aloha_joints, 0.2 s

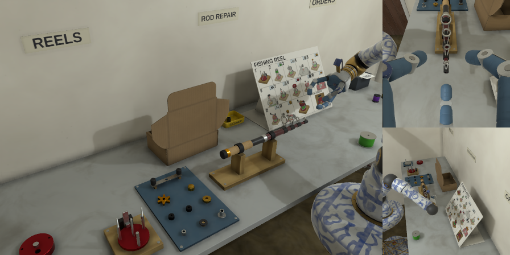R joints 69 38 15 85 37 104 -16, 387 -232 192, 23 88 -42, 78 -42 -45, 58, tips 0 -37 147, 32 18 147, -32 19 146. Torso joints 437. Base. Camera -6 865 703, 60 -62 -51, -73 -69 -1
[1.206, 0.670, 0.259, 1.481, 0.652, 1.814, -0.272, 0.41, 0.000, -0.037, 0.147, 0.032, 0.018, 0.147, -0.032, 0.019, 0.146, 0.437, 0.000, 0.000, 0.000]

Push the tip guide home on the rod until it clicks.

[1.204, 0.657, 0.257, 1.464, 0.650, 1.830, -0.255, 0.42, 0.000, -0.038, 0.146, 0.033, 0.019, 0.147, -0.033, 0.019, 0.146, 0.437, 0.000, 0.000, 0.000]
